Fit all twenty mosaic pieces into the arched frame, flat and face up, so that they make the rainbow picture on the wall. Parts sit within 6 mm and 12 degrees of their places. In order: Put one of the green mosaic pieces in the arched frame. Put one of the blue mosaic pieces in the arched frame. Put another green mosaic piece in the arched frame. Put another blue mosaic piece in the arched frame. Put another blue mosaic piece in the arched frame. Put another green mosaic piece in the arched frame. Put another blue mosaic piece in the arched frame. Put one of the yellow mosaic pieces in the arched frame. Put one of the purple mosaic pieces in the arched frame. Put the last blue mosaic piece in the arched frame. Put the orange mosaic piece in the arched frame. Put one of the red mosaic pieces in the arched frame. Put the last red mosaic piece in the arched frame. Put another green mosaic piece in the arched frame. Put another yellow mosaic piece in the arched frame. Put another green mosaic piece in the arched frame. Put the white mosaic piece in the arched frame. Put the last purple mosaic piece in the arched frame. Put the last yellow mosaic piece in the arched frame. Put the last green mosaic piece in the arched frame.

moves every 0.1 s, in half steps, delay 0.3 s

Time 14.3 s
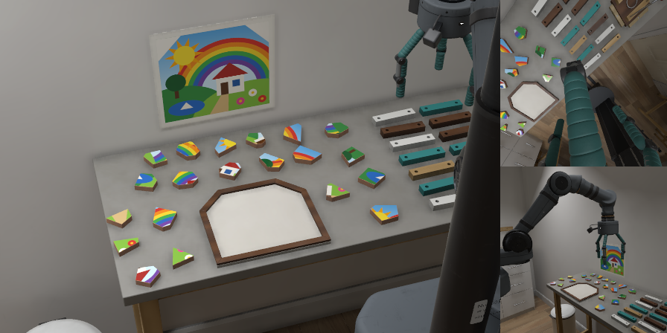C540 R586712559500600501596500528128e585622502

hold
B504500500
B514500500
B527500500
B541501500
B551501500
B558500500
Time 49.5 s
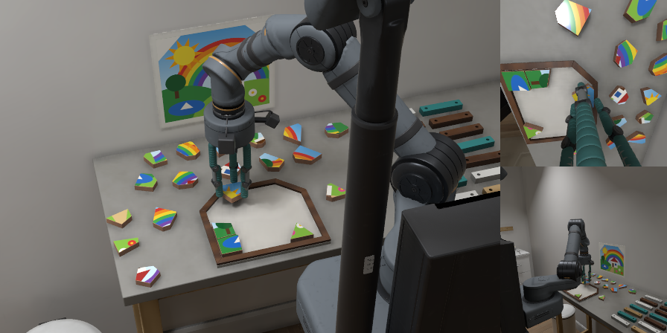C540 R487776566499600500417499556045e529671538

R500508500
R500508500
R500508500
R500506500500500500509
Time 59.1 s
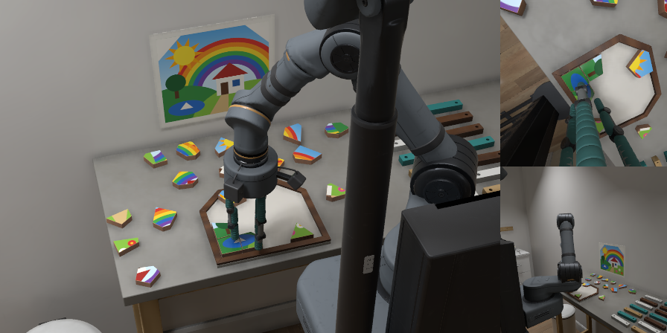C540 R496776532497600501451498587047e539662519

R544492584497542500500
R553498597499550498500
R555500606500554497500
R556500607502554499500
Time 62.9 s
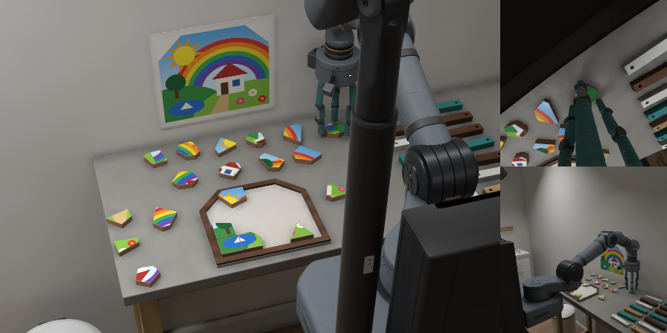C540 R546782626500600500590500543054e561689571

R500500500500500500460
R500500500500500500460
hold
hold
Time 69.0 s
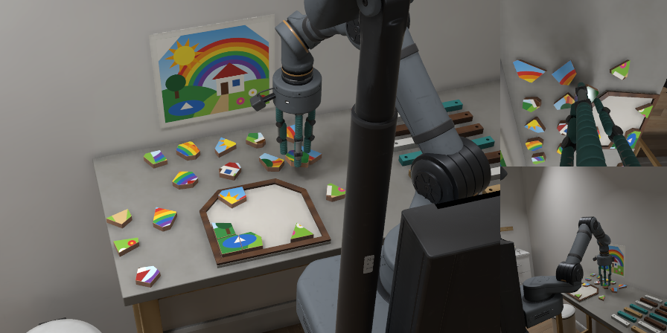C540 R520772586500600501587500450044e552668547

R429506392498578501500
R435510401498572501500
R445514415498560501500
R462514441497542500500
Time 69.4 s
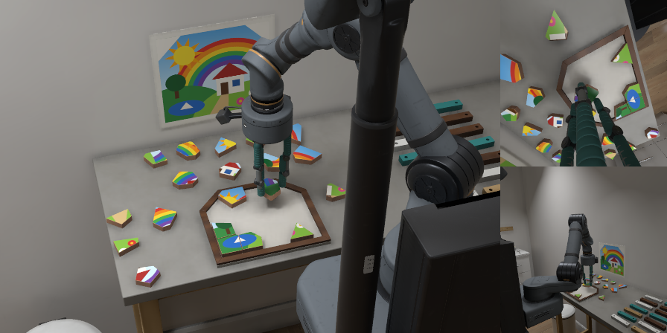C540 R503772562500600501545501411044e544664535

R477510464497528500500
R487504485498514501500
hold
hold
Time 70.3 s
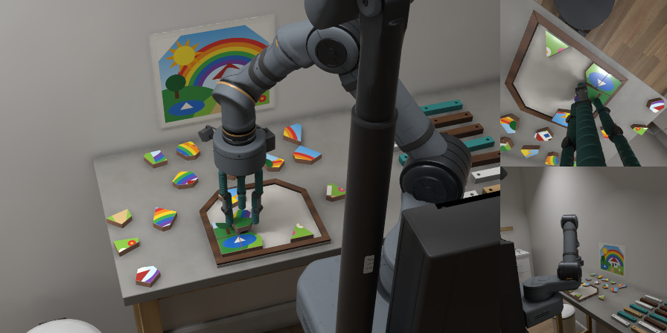C540 R492775545499600500503500400044e535664526

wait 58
R498500501
R500502503
R500506503
R501510502
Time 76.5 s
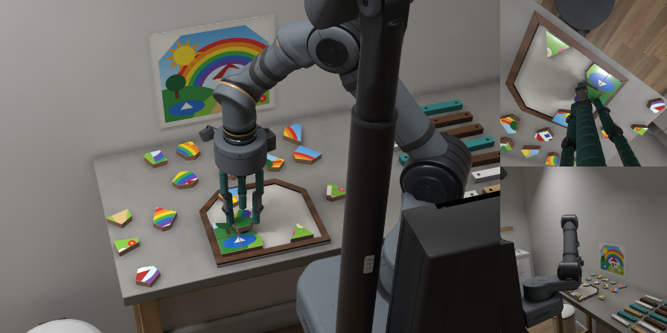C540 R492775545499600500503500400044e535664526

R500510500
R500508500
R500508500
R500510500
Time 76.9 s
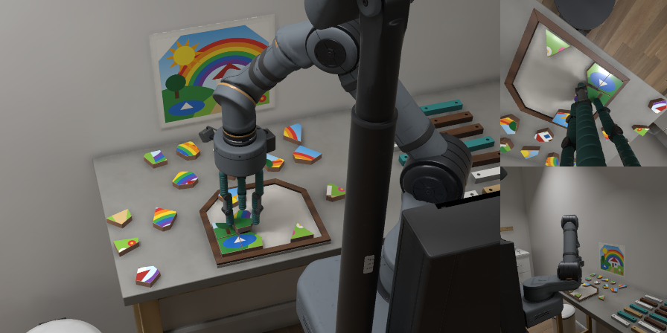C540 R492776545499600500503500400044e534665527

R500508500500500500507
R499504498
R499500496
hold
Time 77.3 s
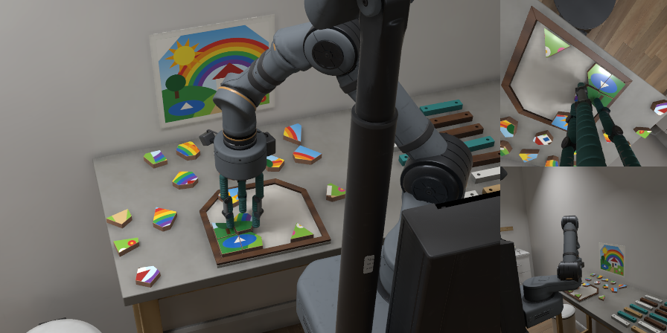C540 R492778545499600500503500400044e534666527

R500500500
hold
hold
hold
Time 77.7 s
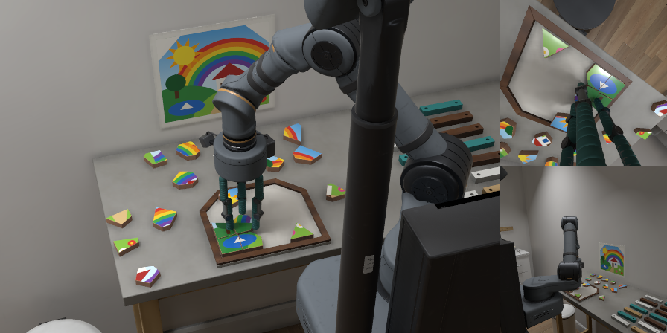C540 R492779545499600500503500400044e533666527

hold
R500500500500500500510
R500500500500500500505
hold
hold
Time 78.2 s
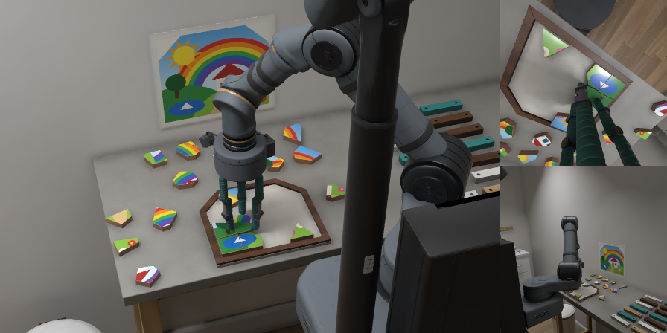C540 R492779545499600500503500400044e533666527

R500494500
R500484500
R502472506500502500500
R504464517
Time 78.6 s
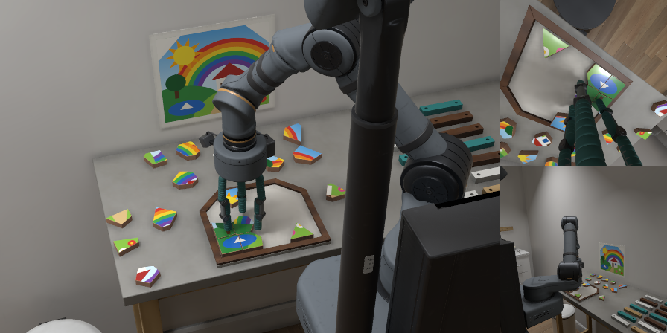C540 R492779545499600500503500400053e533666527

R512466538500504500500
R521478564500506500500e521504527
R531492590500508500500e518512542
R537498606500508500503e515518553
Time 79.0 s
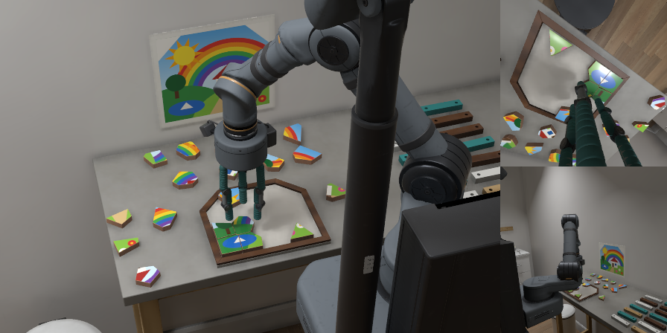C540 R493772547499600500502500400049e536664527

R537502616502510499500e513522558
R540508619502512499500e510528563
R538516613500510500500e510534563
R533524601501508502500e506538561
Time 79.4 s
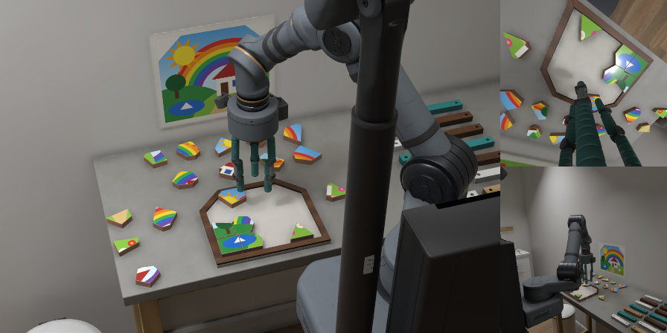C540 R499770567499600500496500400051e540665535

R526526581503506500500e502534548
R516524555503504500500e502528533
R507516529503502500500
R502506511
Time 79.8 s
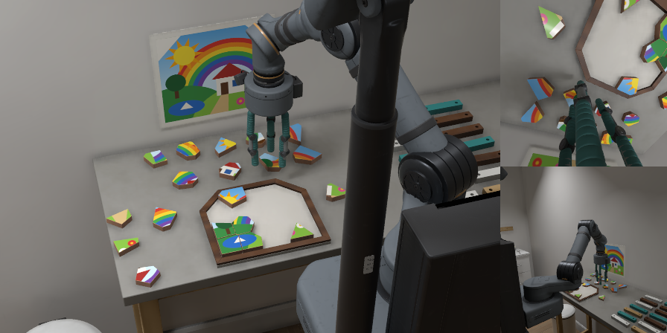C540 R508774591500600499489499401052e542673549

hold
hold
hold
hold
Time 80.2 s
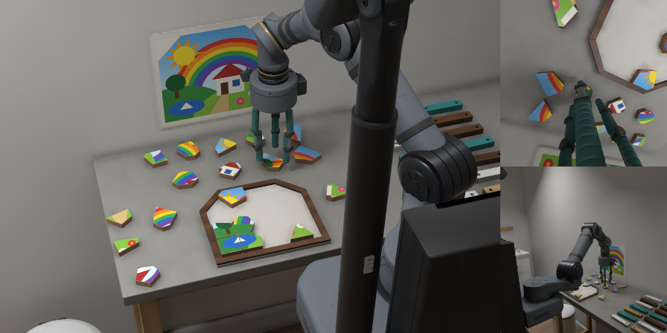C540 R509777596500600500488500401052e542677554

R499502498
hold
hold
hold
R500508500
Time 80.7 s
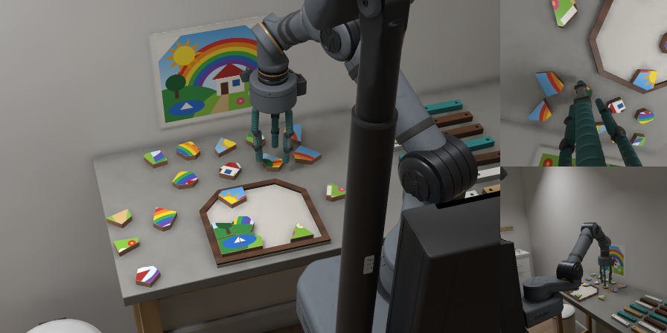C540 R509777596500600501488501401052e542677554

R500516500
R500520500
R500516500
R500512500
R500506500500500500460
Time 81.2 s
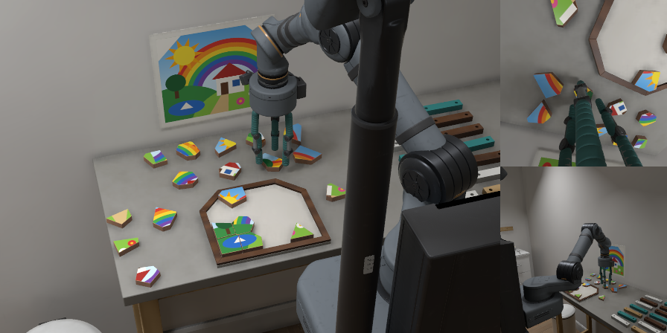C540 R509779596500600501488501401052e542678554

R500502500500500500460
R500500500500500500460
R500500500500500500460
R500500500500500500460
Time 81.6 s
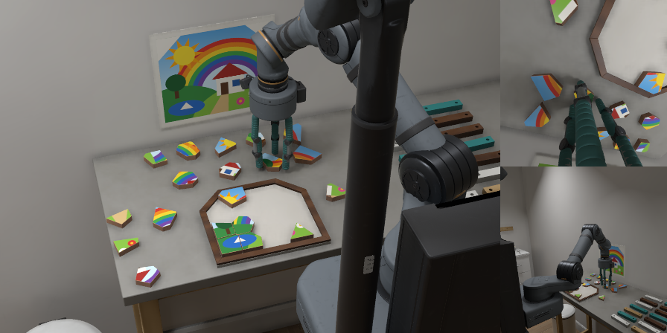C540 R509782596500600500488500401051e541679555

hold
hold
hold
R500498500
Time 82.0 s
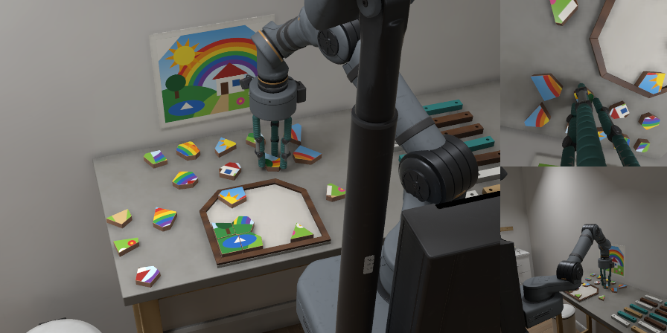C540 R509782596500600500488500401040e541679555

R500486500
R499472498
R496460493500496500500
R491456484500490500500
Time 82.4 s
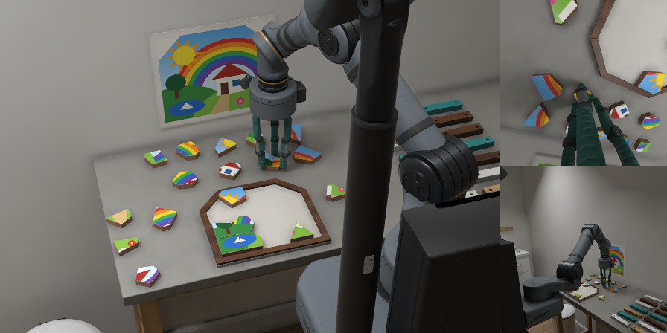C540 R509782596500600500488500401039e541679555

R480466462500476500500
R466482437499460498500
R452494414499444498500
R442500397500434500500
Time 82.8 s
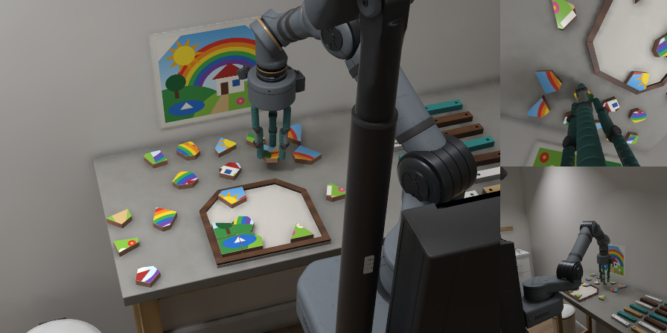C540 R508773594499600501493501400039e542674552

R440502388500428500500
R441504390499430498500
R446510401497436500500
R453514416497444500500
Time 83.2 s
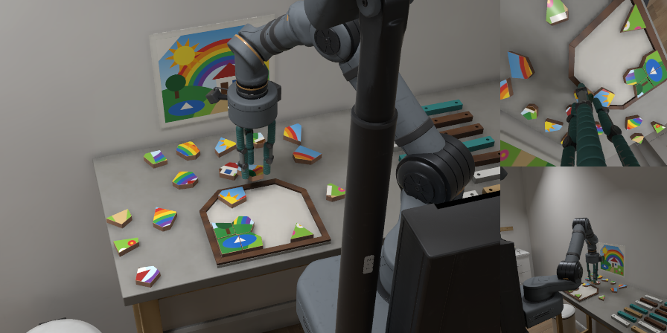C540 R498772577500600501530501405039e538669542

R467512438498460501500
R481510463498478501500
R491506484498490501500
hold
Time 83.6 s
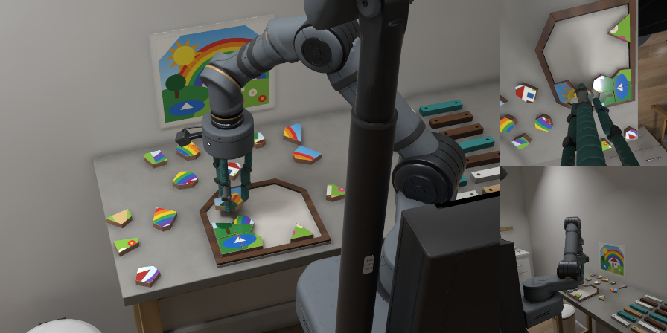C540 R485774554500600501574500433039e530667532

hold
hold
hold
hold
hold
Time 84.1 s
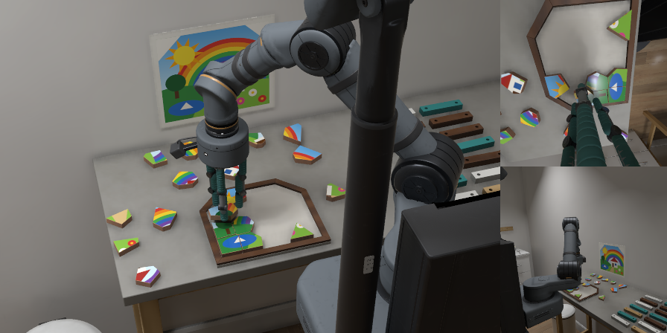C540 R484775551499600500579501438039e529668530

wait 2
R500504500500498500500
R500506500
R500508500500498500500
R500508500
R500510500
R500510500
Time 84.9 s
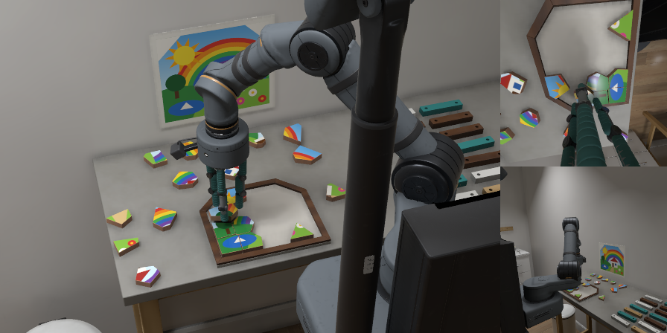C540 R484776551499600500579501439039e528668530

R500508500
R502506499500500500508
R502504499500502500500
hold
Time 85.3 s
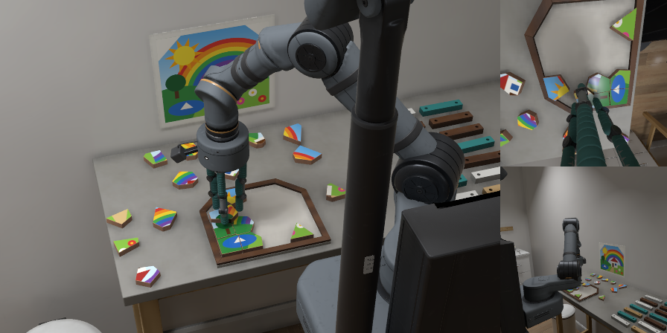C540 R484778551499600500579501439039e528669530

hold
hold
hold
R500500500500500500510
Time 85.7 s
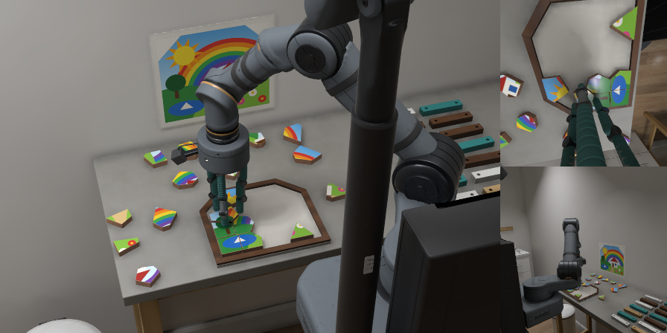C540 R484779551499600500579501438040e527669530

R499500498500500500506
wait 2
R500494500
R501482502
R498470507501498502461
